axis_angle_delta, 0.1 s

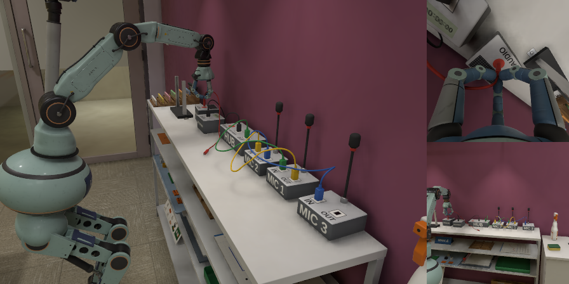R 575 132 115, 1 1 -100, -27 96 0, 6, tips 0 -12 133, 10 6 133, -9 5 133. Base. Camera 175 -1228 424, 29 89 -35, 95 -31 0

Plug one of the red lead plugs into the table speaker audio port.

gripper: 0.0; thumb: 0.0 0.5 0.0; index: -0.5 -0.3 0.0; middle: 0.5 -0.3 0.0
base: 0.0 0.0 0.0
